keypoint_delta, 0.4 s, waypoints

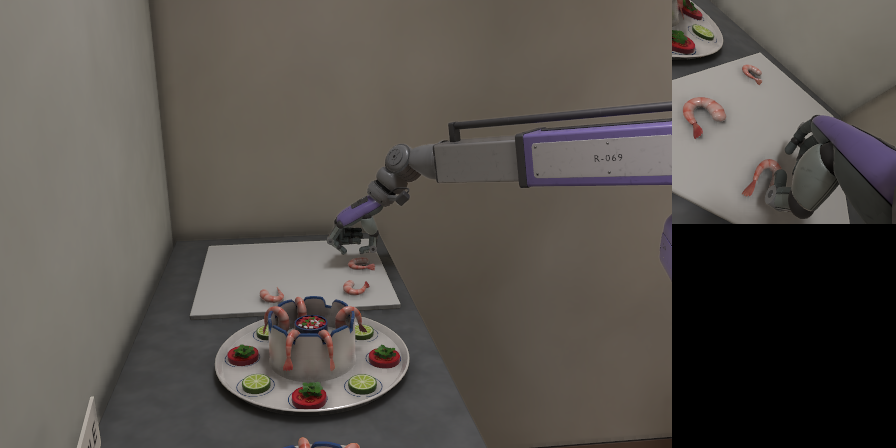R 31 493 1280, 0 100 0, -100 0 -4, 10, tips 18 27 104, 18 68 105, 6 37 86, -8 31 78, -18 32 71. Base. Camera 532, 0 31 95, 100 1 0

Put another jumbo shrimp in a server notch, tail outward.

R498531495505501501497501500t500500500i500500500m500500500r500500500l500500500 B500500500
